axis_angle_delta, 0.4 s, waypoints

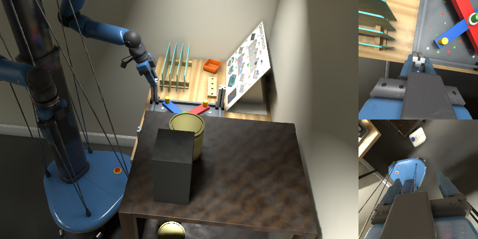R 233 -216 188, 14 0 -99, 0 -100 0, 94. L 284 271 137, 34 17 -92, 46 -89 0, 29. Base. Camera 1025 -688 1043, -39 62 -69, 84 55 2

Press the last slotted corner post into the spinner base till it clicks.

right position: 0.0 0.0 0.0
left position: 0.0 0.0 -1.1; rotation: 0.92 -0.39 0.09 0.1; gripper: 1.9
base: 0.0 0.0 0.0
